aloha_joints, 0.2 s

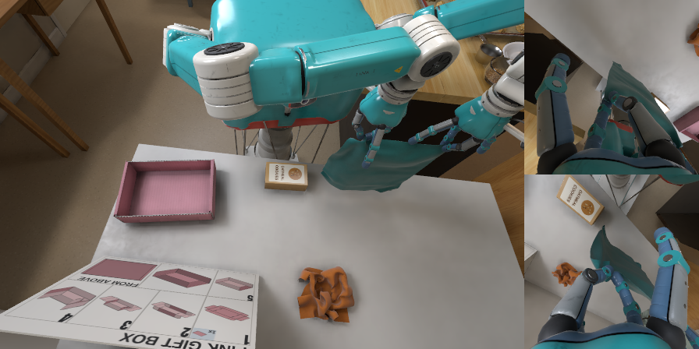R joints 123 13 -68 79 116 -95 21, 314 114 1043, 0 0 -100, 26 96 0, 0, tips 0 -5 124, 75 0 121, 0 7 124, -75 0 122. L joints 144 84 -117 119 -54 85 36, 360 293 1044, 0 1 -100, 97 -26 0, 0, tips 0 4 125, 75 0 122, 0 -7 128, -76 0 122. Torso joints 335. Base. Camera 620 -178 1488, -46 10 -88, 13 99 5
[2.516, 1.464, -2.041, 2.080, -0.937, 1.488, 0.635, 0.00, 0.000, 0.004, 0.125, 0.075, 0.000, 0.122, 0.000, -0.007, 0.128, -0.076, 0.000, 0.122, 2.155, 0.227, -1.185, 1.387, 2.023, -1.661, 0.368, 0.00, 0.000, -0.005, 0.124, 0.075, 0.000, 0.121, 0.000, 0.007, 0.124, -0.075, 0.000, 0.122, 0.335, 0.000, 0.000, 0.000]

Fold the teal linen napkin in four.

[2.516, 1.464, -2.041, 2.080, -0.938, 1.489, 0.635, 0.00, 0.000, -0.015, 0.113, 0.075, 0.000, 0.122, 0.000, 0.023, 0.110, -0.076, 0.000, 0.122, 2.155, 0.227, -1.185, 1.387, 2.023, -1.661, 0.368, 0.00, 0.000, 0.012, 0.113, 0.075, 0.000, 0.122, 0.000, -0.014, 0.109, -0.075, 0.000, 0.122, 0.335, 0.000, 0.000, 0.000]
